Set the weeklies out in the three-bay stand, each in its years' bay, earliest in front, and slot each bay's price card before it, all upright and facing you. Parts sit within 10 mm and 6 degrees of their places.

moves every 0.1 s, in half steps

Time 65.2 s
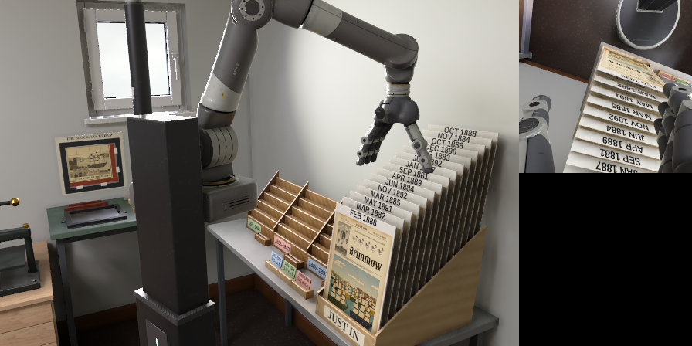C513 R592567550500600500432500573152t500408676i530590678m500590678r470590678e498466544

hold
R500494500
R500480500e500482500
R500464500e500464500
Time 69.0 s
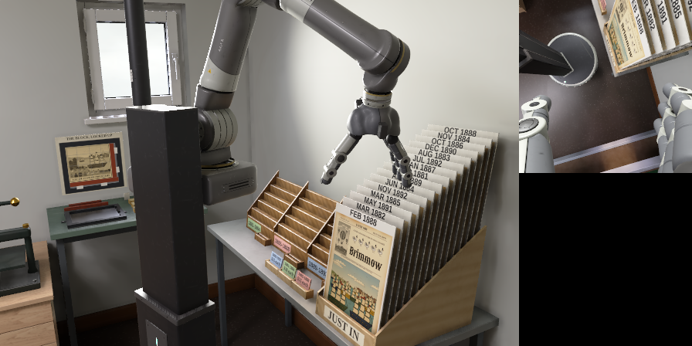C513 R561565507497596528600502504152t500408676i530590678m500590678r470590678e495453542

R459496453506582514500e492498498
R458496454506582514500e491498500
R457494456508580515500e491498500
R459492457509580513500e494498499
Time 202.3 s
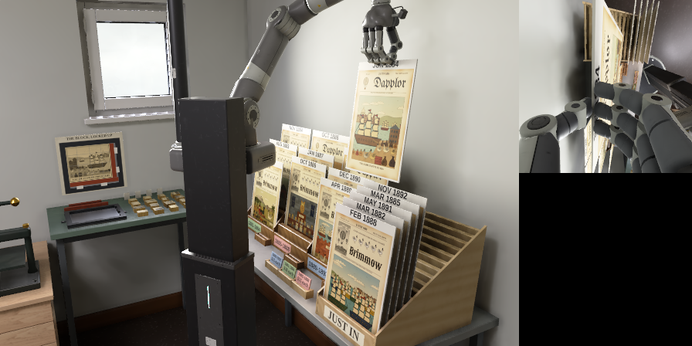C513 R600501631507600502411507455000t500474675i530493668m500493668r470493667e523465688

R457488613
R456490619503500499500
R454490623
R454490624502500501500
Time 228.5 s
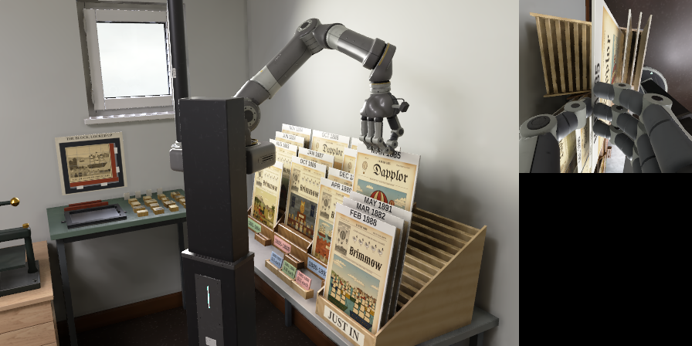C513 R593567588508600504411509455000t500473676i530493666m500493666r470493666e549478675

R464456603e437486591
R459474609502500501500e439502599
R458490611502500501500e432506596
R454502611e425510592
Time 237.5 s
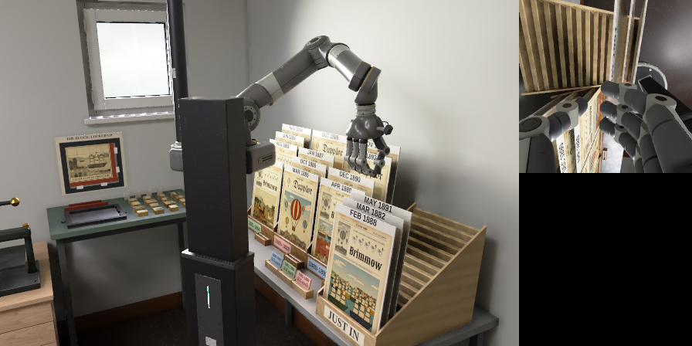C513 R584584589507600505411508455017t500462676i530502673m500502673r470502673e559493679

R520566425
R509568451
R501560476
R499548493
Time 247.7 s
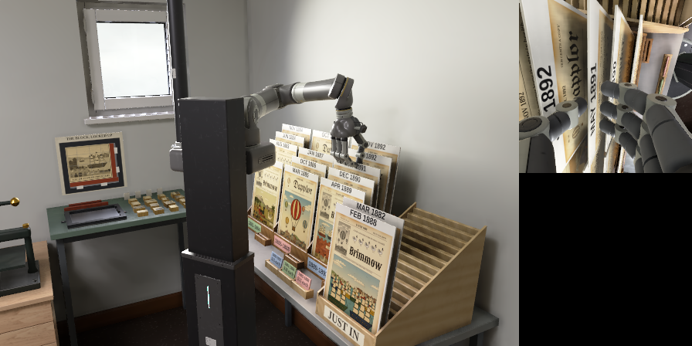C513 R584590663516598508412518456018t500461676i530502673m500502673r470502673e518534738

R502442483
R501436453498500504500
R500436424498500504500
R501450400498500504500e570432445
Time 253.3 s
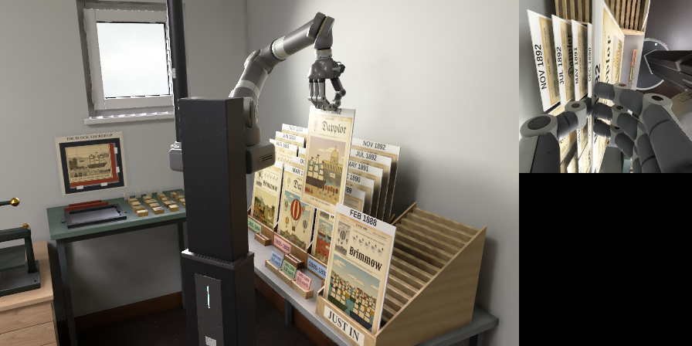C513 R561539661509600503411509455000t500473676i530493667m500493667r470493667e502501733

R472452614
R471452613
R471452615e400496499
R471452615e395482486
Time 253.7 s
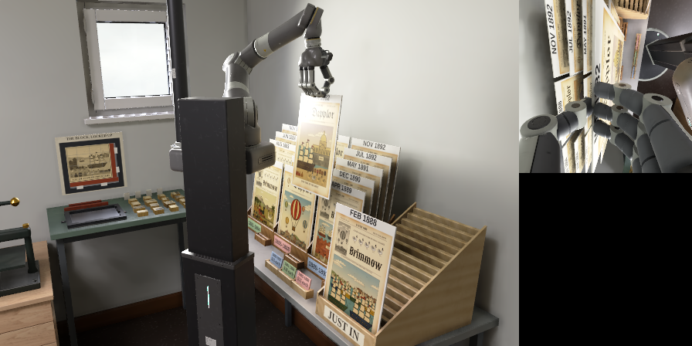C513 R555529686509600503411509455000t500473676i530493667m500493667r470493667e479503736

R472454614e390464470
R472454614e401458462
R471454615e418462459
R471454615e436464459
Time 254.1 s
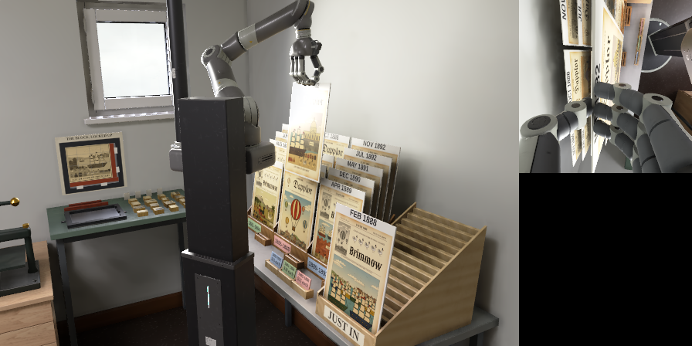C513 R548519711508600503411509455000t500473676i530493667m500493667r470493667e458495729

R471454615e448454452
R471450615501500503500e465446449
R471450613e484444452
R472452614501498503500e501454462
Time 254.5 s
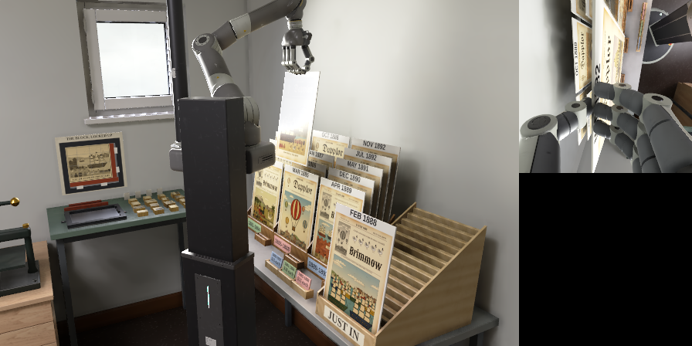C513 R542510733507600502411507456000t500473676i530493667m500493667r470493667e450485718

R471458615500498504500e517464475
R472466618e527470482
R471472620e532478494
R471480620e537488503
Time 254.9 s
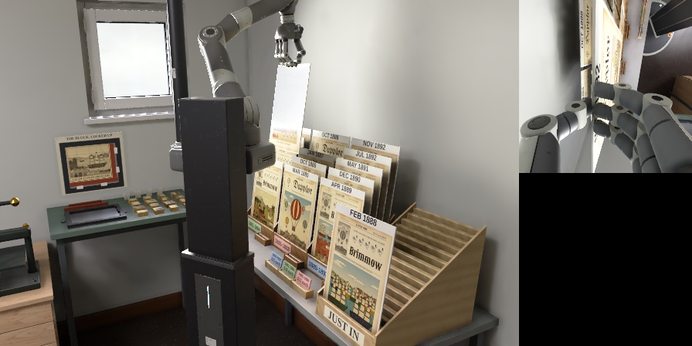C513 R535501762505600501411505455000t500473676i530493667m500493667r470493667e456478715

R471490622503500499500e542494510
R471504622504500497500e538516526
R471518615506500496500e533536541
R475538595e515550546
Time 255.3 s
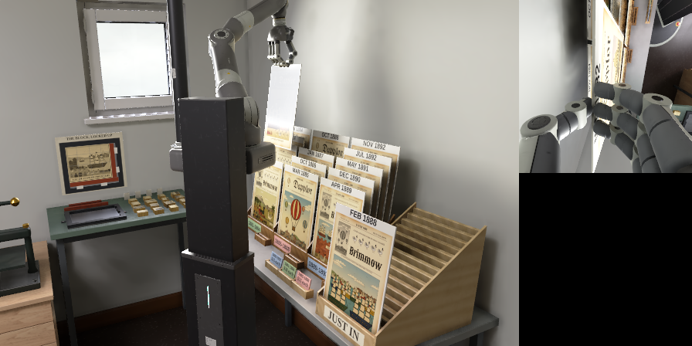C513 R528503787507600503411508455000t500473676i530493667m500493667r470493667e464481720

R481552569504500497500e494554539
R490554538504500497500
R497544514504498497500
R502524501
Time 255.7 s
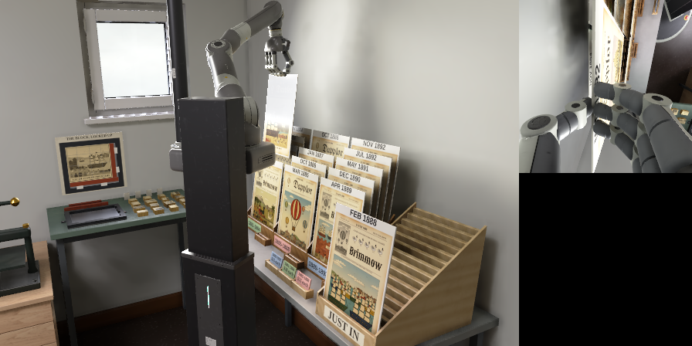C513 R526513795509599504411510455000t500473676i530493667m500493667r470493667e461490726

hold
hold
hold
R500500500
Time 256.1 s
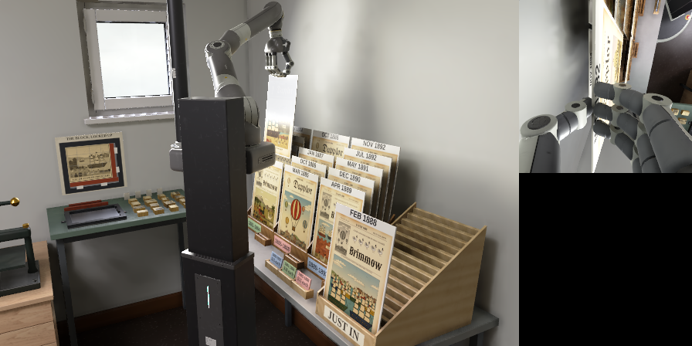C513 R526514795509599505411510455000t500473676i530493667m500493667r470493667e460491727

hold
R500500500
R501500498
R501500498
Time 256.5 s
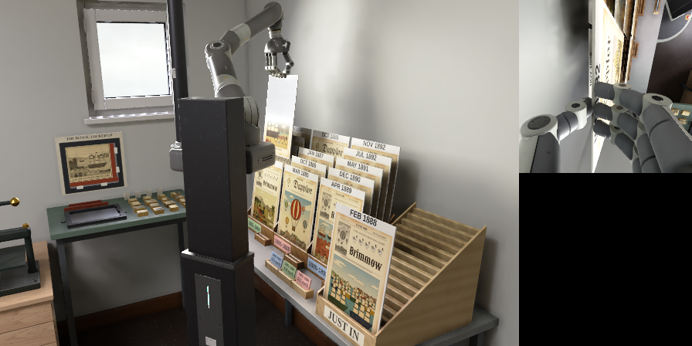C513 R526514795509599505411510455000t500473676i530493667m500493667r470493667e460491727

hold
hold
R496518498
R491542496
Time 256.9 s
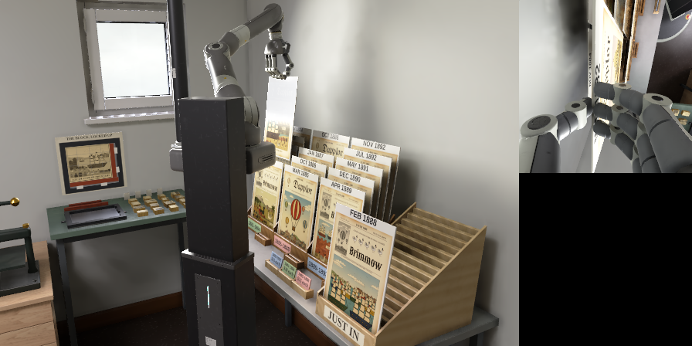C513 R525517794509599505411510455000t500473676i530493667m500493667r470493667e459492727

R486568493
R482588491
R479602489
R478608491
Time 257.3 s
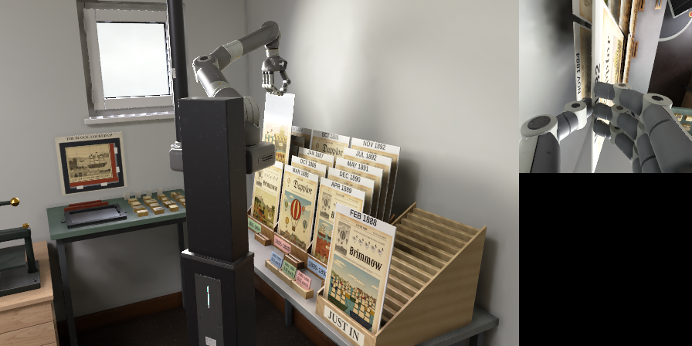C513 R521538792509599505411510455000t500473676i530493667m500493667r470493667e447504729

R475606496496502498500
R471602504493502496500
R472598506493500496500
R473590504493500496500
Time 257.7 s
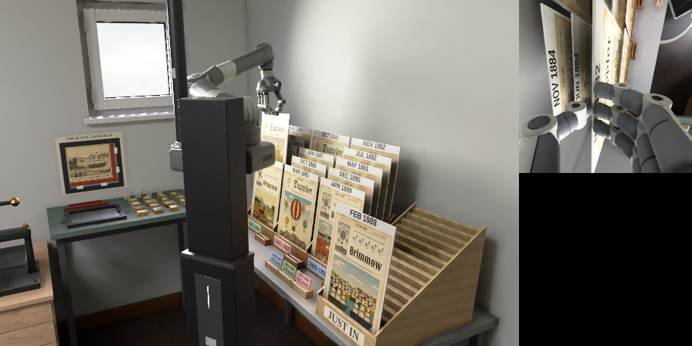C513 R515560793511599501411511455000t500473676i530493667m500493667r470493667e438522731

R476580504495500497500
R479574503495500497500
R487564500
R494554499
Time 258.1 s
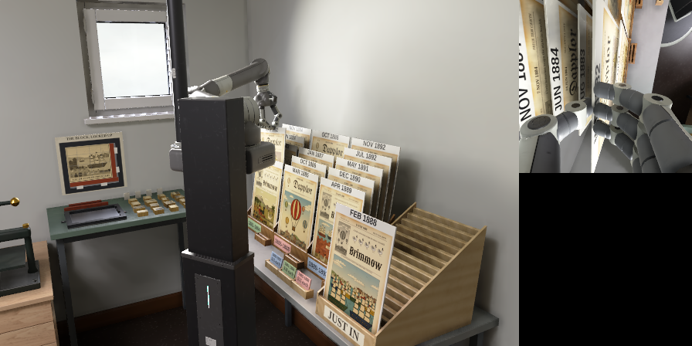C513 R511575794513599497411511455000t500473676i530493667m500493667r470493667e433535731

R498538499
R498524504
R496512509501500498500
R493504514502498496500
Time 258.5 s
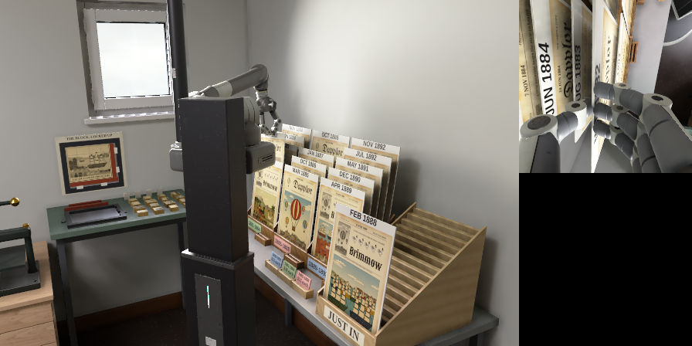C513 R511582795514599498412512455000t500473676i530493667m500493667r470493667e432541731

R494506513503498495500
R497512505504500496500
R499520497504500496500e490540493
R502524492504500496500e490540493
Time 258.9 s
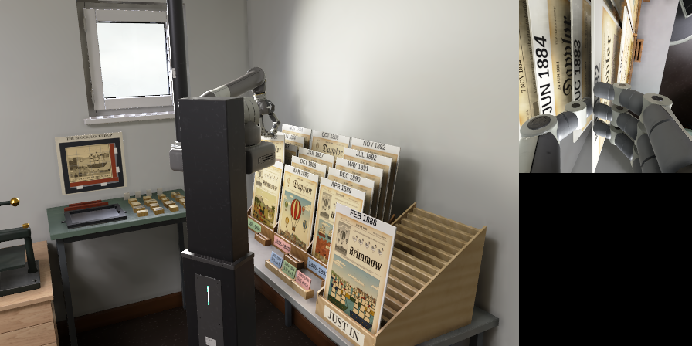C513 R510585796518598500412516454000t500473676i530493667m500493667r470493667e431546730

R504528488505500498500
R504530487506500501500
R504530482
R504532482504500502500
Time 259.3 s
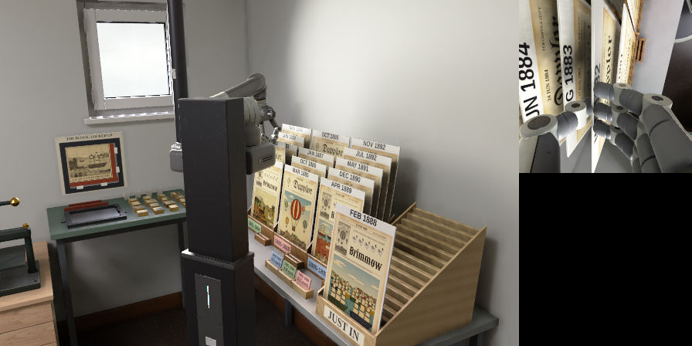C513 R511592793517598504412517455000t500473676i530493667m500493667r470493667e429553728

R502530483505500503500
R500530482
R497530483503500499500
R499528484504500500500
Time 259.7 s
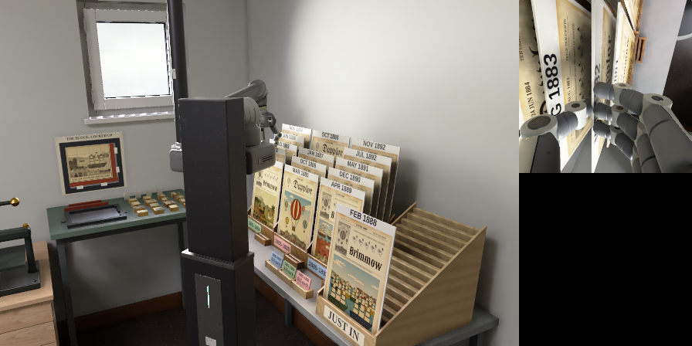C513 R511598790516598506412517455000t500473676i530493667m500493667r470493667e426559725

R499526484
R500522487502500501500
R500514491
R499504497
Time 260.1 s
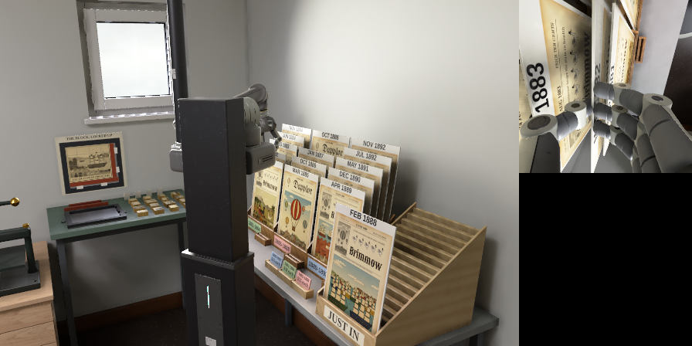C513 R511603787516598508412518456000t500473676i530493667m500493667r470493666e425563723

hold
hold
Rt500482499i500507506m500507506r500508506
Ri500509506m500509506r500511507
Rt500482499i500511507m500511507r500514508
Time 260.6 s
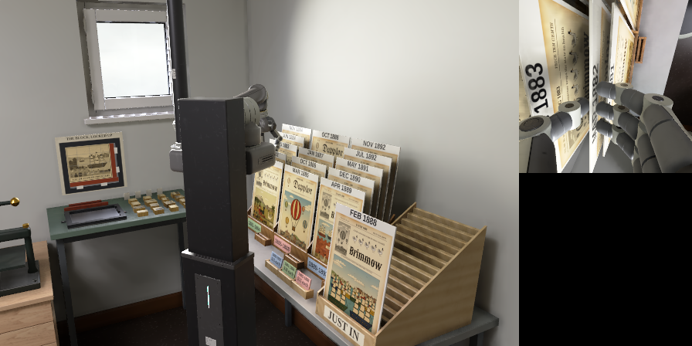C513 R511603787516598508412518456008t500465675i530496670m500496670r470497670e425563723

Rt500486499i500508505m500508505r500510506
Rt500498500i500502501m500502501r500501501
R500500500t500504501i500499499m500499499r500497499
Rt500507501i500497498m500497498
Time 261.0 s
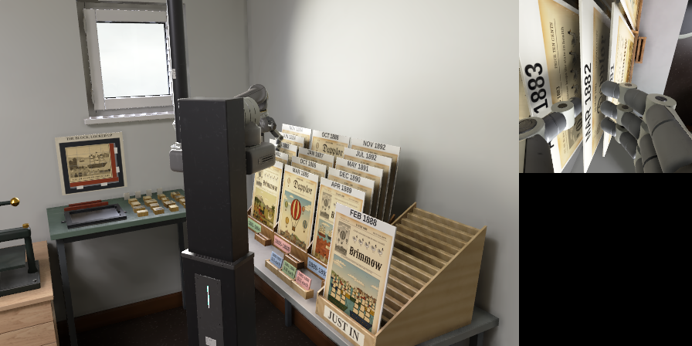C513 R511603787516598508412518456022t500457675i530502673m500502673r470504674e425563723

hold
Rr500498499
hold
hold
R504482502
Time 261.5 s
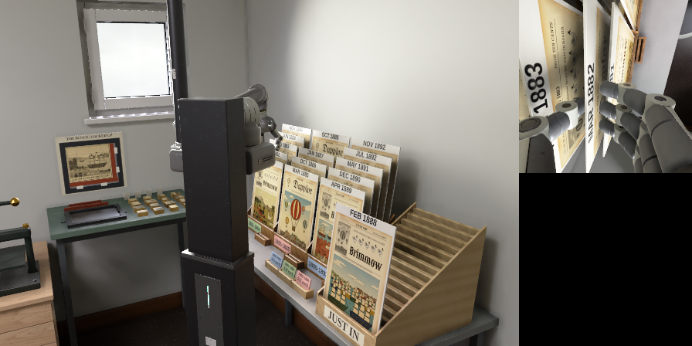C513 R511603787516598508412518456017t500461676i530501672m500501672r470501673e425563723

R507466499
R511464487499500502500
R514470471498500504500
R522476446498500504500i500501500m500501500e494474499
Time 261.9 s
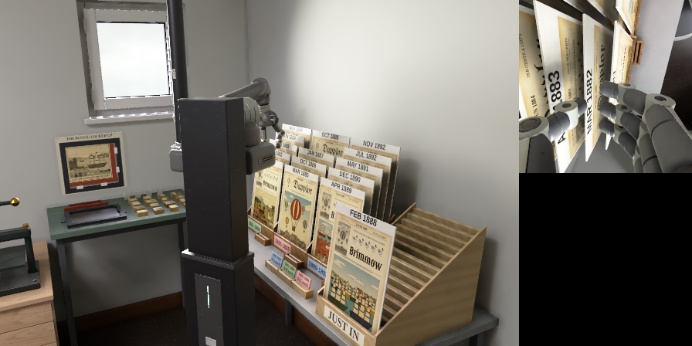C513 R513595783514599507412516455017t500461676i530501672m500501672r470501673e425556725

R530480421r500500499
R538484401499500502500
R543486387496500503500
R546486382496500503500r500501500
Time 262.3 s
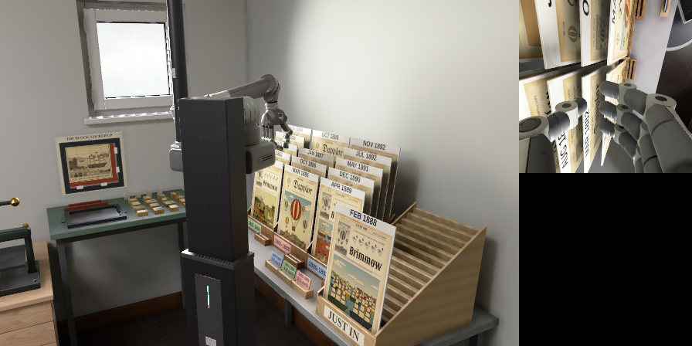C513 R520592764513599507412515455018t500461676i530502672m500502672r470501672e423549724

R547488383
R547490383496500503500
R546490382
R546490382
